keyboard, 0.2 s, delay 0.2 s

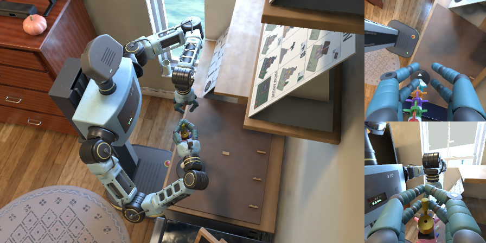R -83 1078 604, -19 -3 98, 98 6 20, 0, tips 18 -5 130, 19 5 130, -19 12 131, -19 -13 131. L -82 1228 777, 0 100 0, 98 0 18, 22, tips 19 19 131, 19 -18 131, -19 -19 131, -19 19 131. Base. Camera 2257, -7 87 50, 100 8 0

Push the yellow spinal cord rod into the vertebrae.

R> f5 w1
